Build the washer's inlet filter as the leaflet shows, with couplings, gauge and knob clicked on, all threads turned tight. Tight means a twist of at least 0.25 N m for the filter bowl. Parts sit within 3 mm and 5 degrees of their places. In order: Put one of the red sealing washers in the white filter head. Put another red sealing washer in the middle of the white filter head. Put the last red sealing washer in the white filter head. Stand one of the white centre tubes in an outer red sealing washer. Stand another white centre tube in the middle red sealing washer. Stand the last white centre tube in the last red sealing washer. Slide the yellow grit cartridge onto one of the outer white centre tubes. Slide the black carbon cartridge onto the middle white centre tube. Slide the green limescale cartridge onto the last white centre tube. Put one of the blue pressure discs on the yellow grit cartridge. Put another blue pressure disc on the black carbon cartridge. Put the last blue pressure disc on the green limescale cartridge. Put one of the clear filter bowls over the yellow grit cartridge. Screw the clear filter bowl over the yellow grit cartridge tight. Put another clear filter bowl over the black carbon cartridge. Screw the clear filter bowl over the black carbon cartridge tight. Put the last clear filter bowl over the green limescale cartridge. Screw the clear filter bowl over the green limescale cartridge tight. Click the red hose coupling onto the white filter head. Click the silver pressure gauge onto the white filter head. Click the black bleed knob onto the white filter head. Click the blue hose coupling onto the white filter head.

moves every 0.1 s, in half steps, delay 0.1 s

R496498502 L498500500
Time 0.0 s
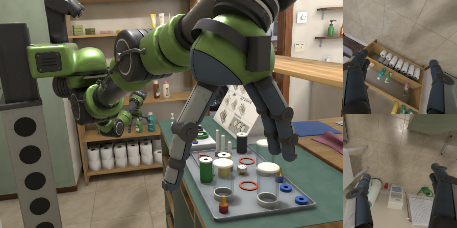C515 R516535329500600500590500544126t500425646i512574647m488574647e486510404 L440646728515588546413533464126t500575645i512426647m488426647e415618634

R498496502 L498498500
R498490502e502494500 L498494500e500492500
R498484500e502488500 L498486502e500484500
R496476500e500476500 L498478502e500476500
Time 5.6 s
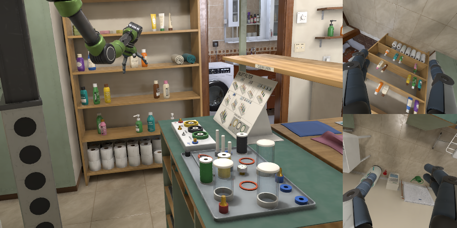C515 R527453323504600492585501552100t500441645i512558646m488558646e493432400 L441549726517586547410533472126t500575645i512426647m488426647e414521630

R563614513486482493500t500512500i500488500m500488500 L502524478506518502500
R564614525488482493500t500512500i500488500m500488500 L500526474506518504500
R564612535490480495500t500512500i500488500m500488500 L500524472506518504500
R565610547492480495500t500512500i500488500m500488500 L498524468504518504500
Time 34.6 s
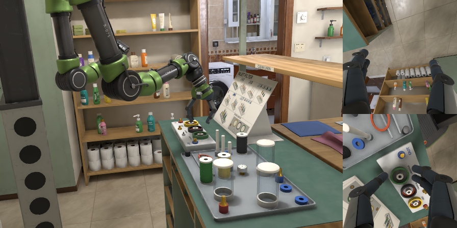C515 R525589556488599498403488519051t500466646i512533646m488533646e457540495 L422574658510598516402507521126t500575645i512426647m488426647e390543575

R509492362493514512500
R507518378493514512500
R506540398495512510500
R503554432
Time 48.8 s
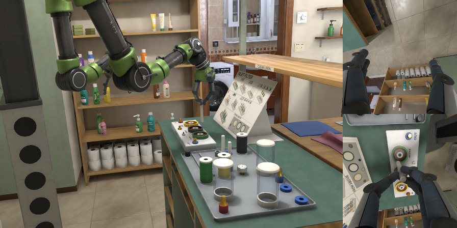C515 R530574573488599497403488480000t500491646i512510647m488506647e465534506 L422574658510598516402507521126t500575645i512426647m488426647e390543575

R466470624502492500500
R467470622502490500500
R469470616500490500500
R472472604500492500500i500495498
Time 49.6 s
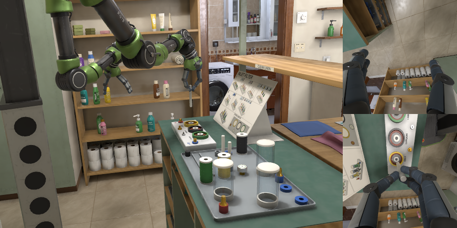C515 R521566612488599496405488471000t500491645i512510647m488505646e469518532 L422574658510598516402507521126t500575645i512426647m488426647e390543575

hold
Rt500504499m500498500
hold
hold
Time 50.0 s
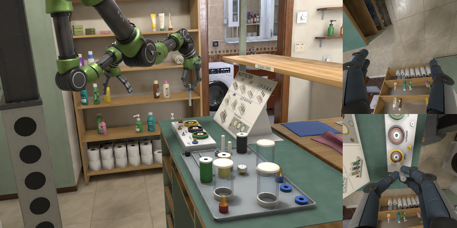C515 R520565613488599496405488471000t500491646i512510647m488505646e470517534 L422574658510598516402507521126t500575645i512426647m488426647e390543575

R500524498498500500500m500498499
R500552498494498500500
R500580500492498499500
R500590500492498499500
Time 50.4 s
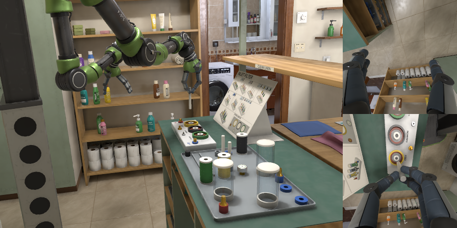C515 R520570613488599494405487471000t500491646i512510647m488505646e470516534 L422574658510598516402507521126t500575645i512426647m488426647e390543575

R498584498
R498568496t500505498
R498542496500500498500m500497499
Rm500498499
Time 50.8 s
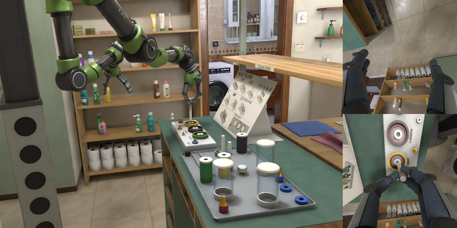C515 R520584613488599491406486470000t500491646i512510647m488505646e471513537 L422574658510598516402507521126t500575645i512426647m488426647e390543575

Rt500504498
hold
hold
hold
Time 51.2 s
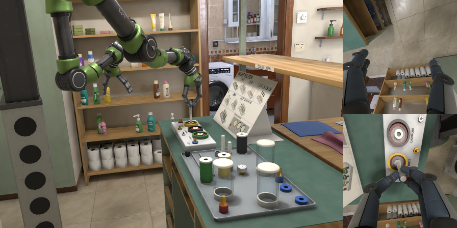C515 R520586613489599491405487470000t500491646i512510647m488505646e471513537 L422574658510598516402507521126t500575645i512426647m488426647e390543575

R500502498
R500506498
R498508498
R498510496
R498510498
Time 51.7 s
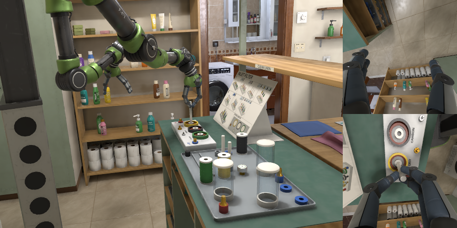C515 R520587613489599491405487470000t500491645i512510647m488505646e471513537 L422574658510598516402507521126t500575645i512426647m488426647e390543575

R498510498
R498510496
R498508496
R500506496
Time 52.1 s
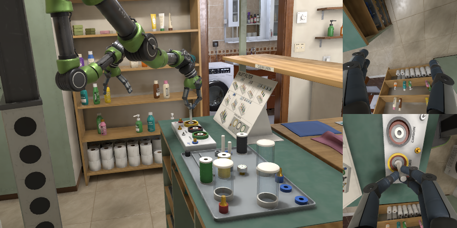C515 R520589613489599491405487470000t500491645i512510647m488505646e471512538 L422574658510598516402507521126t500575645i512426647m488426647e390543575

hold
hold
hold
Ri500496498
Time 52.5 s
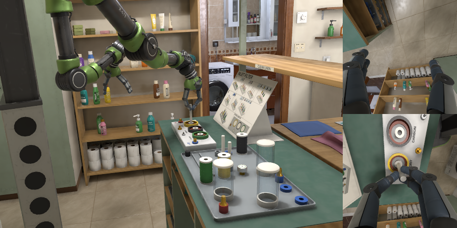C515 R520590613489599491405487470000t500491645i512510647m488505646e471512538 L422574658510598516402507521126t500575645i512426647m488426647e390543575

Rt500500499i500499499m500503500
Rt500492500i500506499m500510500
Rt500487500i500510499m500515500
Ri500511500m500515501
Ri500509500m500513500
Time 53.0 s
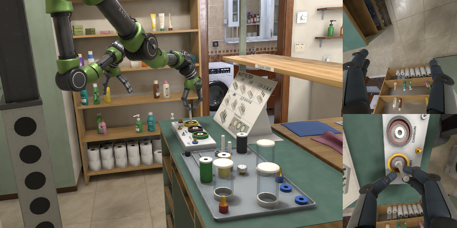C515 R520590613489599491405487470016t500483645i512517646m488514646e471512538 L422574658510598516402507521126t500575645i512426647m488426647e390543575

Ri500506500m500510500
Ri500502500m500504500
Ri500499500m500499500
Ri500498500
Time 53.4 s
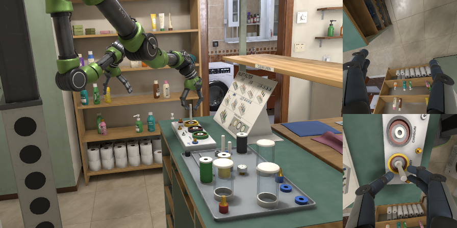C515 R520590613489599491405487470028t500478645i512523646m488524646e471512538 L422574658510598516402507521126t500575645i512426647m488426647e390543575

Rm500497500
hold
hold
hold
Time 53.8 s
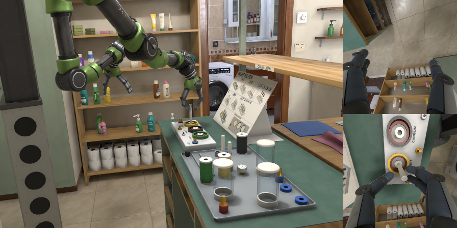C515 R520590613489599491405487470026t500478645i512522646m488521646e471512538 L422574658510598516402507521126t500575645i512426647m488426647e390543575

hold
hold
hold
hold
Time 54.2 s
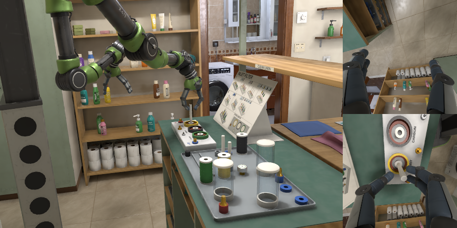C515 R520590613489599491405487470026t500478645i512521646m488521646e471512538 L422574658510598516402507521126t500575645i512426647m488426647e390543575

hold
R498468496t500501500
R497440490500502500500t500504499i500497500m500497500
R491430459500504500500t500501500i500499500m500500501
R484440421500506500500t500504499i500497500m500497500
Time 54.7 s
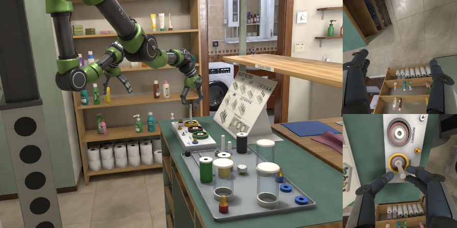C515 R520586613489599491405487471025t500479645i512521646m488521646e471513537 L422574658510598516402507521126t500575645i512426647m488426647e390543575

R481464386502508500500t500501500i500499500m500499500
R482482366502510500500t500504499i500497499m500497499
R487498359502512500500t500499501i500499500m500499500
R493504357500512500500
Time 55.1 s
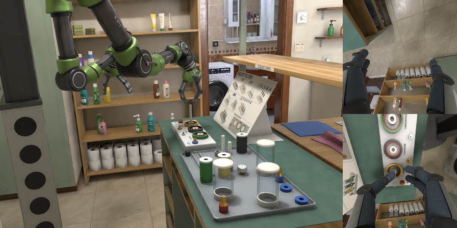C515 R518578598489599493404488475020t500482645i512519646m488519646e465527522 L422574658510598516402507521126t500575645i512426647m488426647e390543575

R501510358500512502500
R509512358500512502500
R517512359500512500500
R523512359502512500500
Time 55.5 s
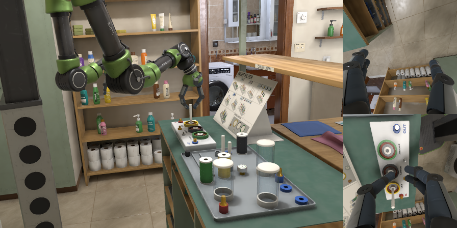C515 R518579577489599494403488480020t500481646i512518646m488518646e459537504 L422574658510598516402507521126t500575645i512426647m488426647e390543575

R529514362502512500500
R536514364502512500500
R544514367500512500500
R550514369500514500500
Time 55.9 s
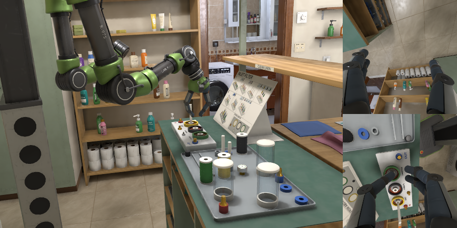C515 R523582551488599497401488488020t500481646i512518646m488518647e453541490 L422574658510598516402507521126t500575645i512426647m488426647e390543575

R558514374500512500500
R561514378500512498500
R565514387502510498500
R564512397502510498500
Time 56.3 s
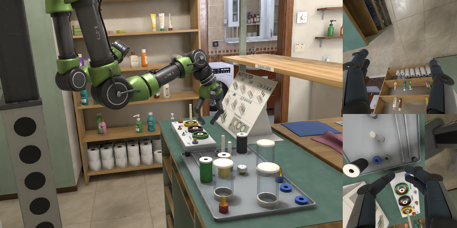C515 R532584530488599499401488495020t500481646i512518646m488518647e451542483 L422574658510598516402507521126t500575645i512426647m488426647e390543575

R555508416500508500500
R543506437500506500500
R525502462
R511502481
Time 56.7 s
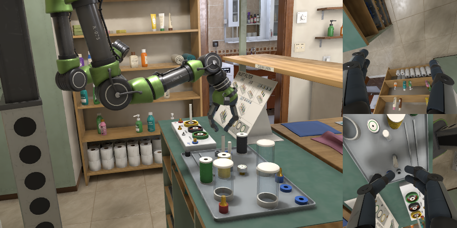C515 R542586515488599500401488500020t500481646i512518646m488518647e453542481 L423574657510598516402507521126t500575645i512426647m488426647e390543575

hold
hold
hold
R498522500
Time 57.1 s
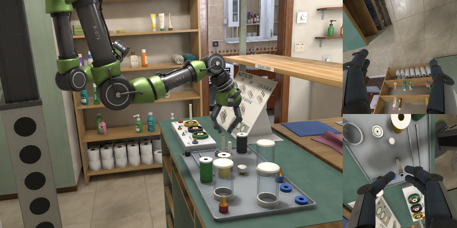C515 R544587513488599500401488501020t500481646i512518646m488518647e454542481 L422574657510598516402507521126t500575645i512426647m488426647e390543575

R498544500
R498556500
R498552498
R498534498
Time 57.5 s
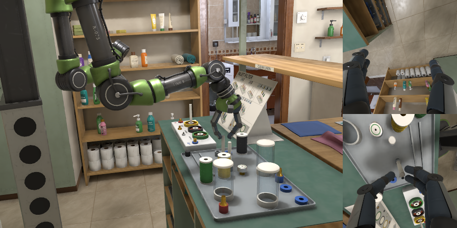C515 R544593513487599500401487501020t500481646i512518646m488518647e453542481 L423574657510598516402507521126t500575645i512426647m488426647e390543575

hold
hold
hold
hold
Rt500506500i500496500m500495500
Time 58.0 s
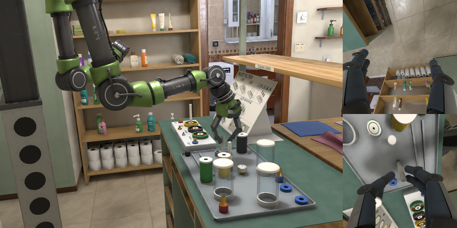C515 R544597513488599500401488501020t500481646i512518646m488518647e453542481 L422574657510598516402507521126t500575645i512426647m488426647e390543575

hold
Rt500506500i500496500m500495500
Rt500506500i500496500m500495500
Rt500506500i500496500m500495500
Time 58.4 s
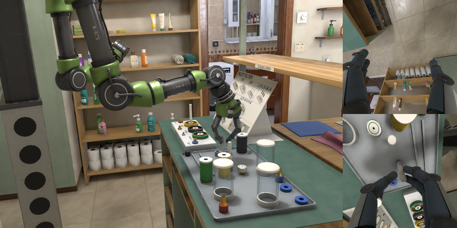C515 R544597513488599500401488501010t500487646i512514646m488513647e453542481 L423574657510598516402507521126t500575645i512426647m488426647e390543575

Rt500506500i500496500m500495500
Rt500505500i500495500m500495500
Rt500500499i500501500m500494500
Rt500503498i500498499m500498499
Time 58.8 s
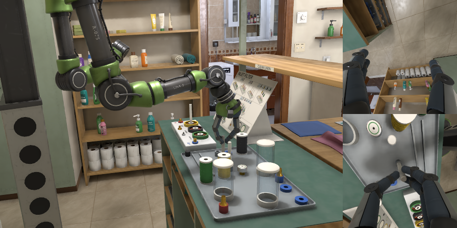C515 R544597513488599500401488501002t500492646i512512647m488509647e453542481 L422574657510598516402507521126t500575645i512426647m488426647e390543575

Rt500506497i500496498m500497498
R498488500i500496499m500499499
R498466500t500505499i500497499
R495442516m500498499
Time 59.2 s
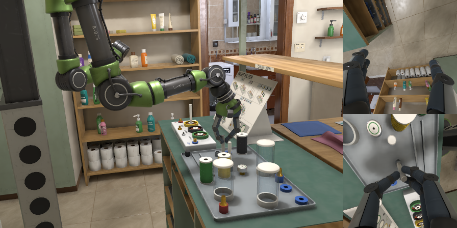C515 R544596513488599500401488501000t500493645i512512647m488509647e453542481 L423574657510598516402507521126t500575645i512426647m488426647e390543575

R487426543t500503499
R478424575
R472434602
R469446618i500496499m500497499
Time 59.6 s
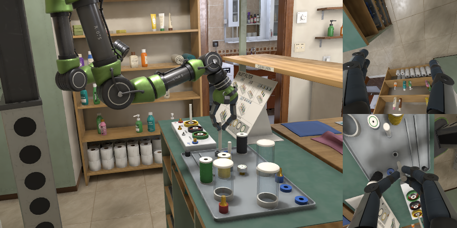C515 R542584521488599500401488501001t500493646i512512647m488509647e454542483 L422574657510598516402507521126t500575645i512426647m488426647e390543575

R466456626500502500500
R464460630t500504498
R464464630
R464464630
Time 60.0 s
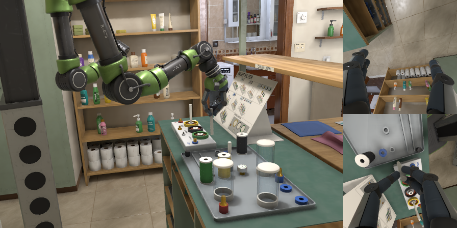C515 R537578539488599500401488501001t500492646i512512647m488509647e458540490 L423574658510598516402507521126t500575645i512426647m488426647e390543575

R464466630i500496498
R464466632
R464466632
R464466628
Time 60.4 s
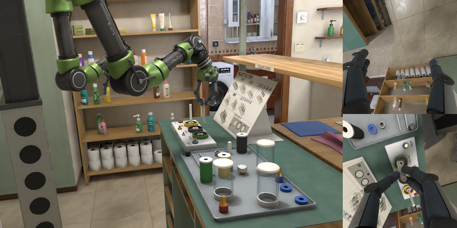C515 R532572562488599500401488502000t500493645i512511647m488509647e463537501 L422574658510598516402507521126t500575645i512426647m488426647e390543575

R467468620
R470472602
R476478582
R484484555
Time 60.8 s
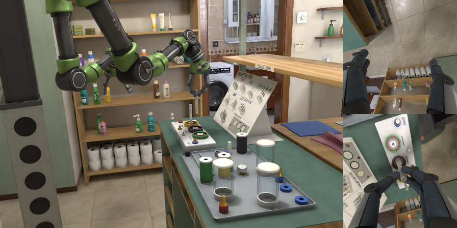C515 R526567585488599500401488502000t500493645i512511646m488509647e467530515 L422574658510598516402507521126t500575645i512426647m488426647e390543575

R492490527
hold
hold
hold
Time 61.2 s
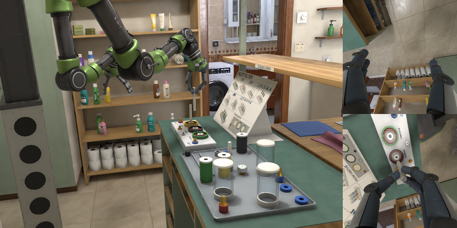C515 R524565590488599500401488502000t500493645i512511646m488509647e467527520 L422574658510598516402507521126t500575645i512426647m488426647e390543575

hold
R500524498
R500552498
R500580498498500502500
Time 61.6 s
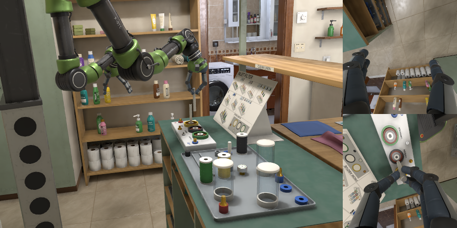C515 R524567590488599500401488501000t500493645i512511646m488509647e467528520 L422574658510598516402507521126t500575645i512426647m488426647e390543575

R500590498
R500584498
R500568496
R498542496
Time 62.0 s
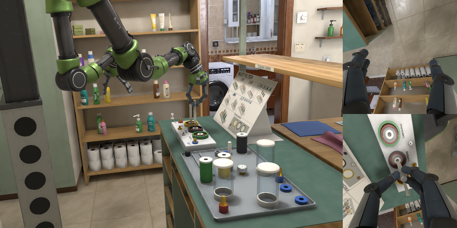C515 R524582591487599499401487502000t500493645i512511646m488509647e467528519 L422574658510598516402507521126t500575645i512426647m488426647e390543575

R498520496
hold
hold
hold
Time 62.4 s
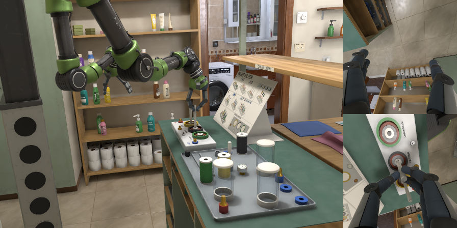C515 R524586590487599499401487502000t500493645i512511646m488509647e467528519 L422574658510598516402507521126t500575645i512426647m488426647e390543575

hold
R500502498
R498506498
R498510498m500496498
R498510498
R500510496
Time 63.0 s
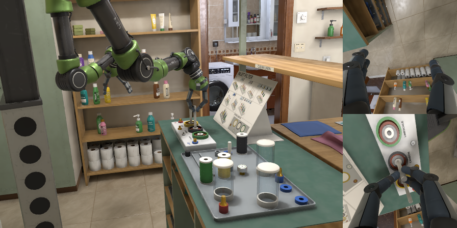C515 R524587591487599499401487502000t500493645i512511646m488509647e467528519 L422574658510598516402507521126t500575645i512426647m488426647e390543575

R500510496
R500510496
R498510498
R498506498
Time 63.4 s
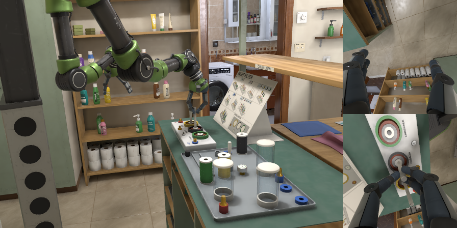C515 R524589590487599499401487502000t500493645i512511646m488508646e467528519 L422574658510598516402507521126t500575645i512426647m488426647e390543575

hold
hold
Rt500503499m500498499
Rt500501500i500499500m500499500
Rt500499500i500501500m500501500
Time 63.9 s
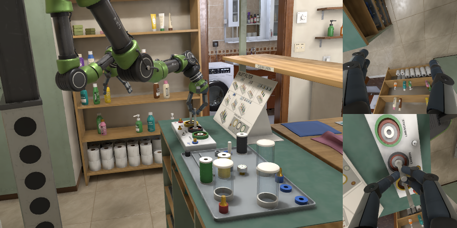C515 R524590591487599499401487502000t500493645i512511646m488508646e467528519 L422574658510598516402507521126t500575645i512426647m488426647e390543575

Rt500498500i500502500m500502500
Rt500497500i500504500m500504500
Rt500495500i500505500m500505500
Rt500487500i500512500m500513500
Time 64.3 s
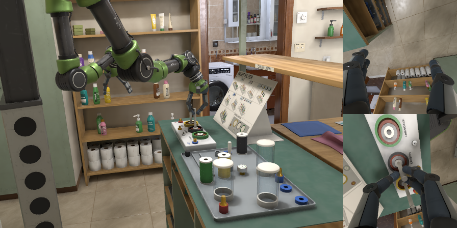C515 R524590591487599499401487502004t500491646i512514647m488509646e467528519 L422574658510598516402507521126t500575645i512426647m488426647e390543575

Ri500513500m500514500
Ri500511500m500513500
Ri500503500m500504500
Ri500496500m500499500
